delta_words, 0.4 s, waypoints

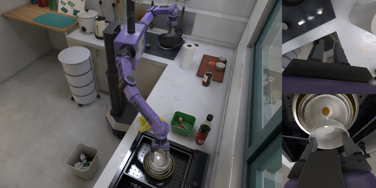R 129 1042 519, 4 93 -37, 100 0 9, 74. L 284 819 1623, 0 100 0, 51 -1 -86, 30. Base. Camera 1899, 1 70 71, 100 -2 0

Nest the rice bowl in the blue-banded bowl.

R down 52 open 9 L right 1 near 1 B500500499
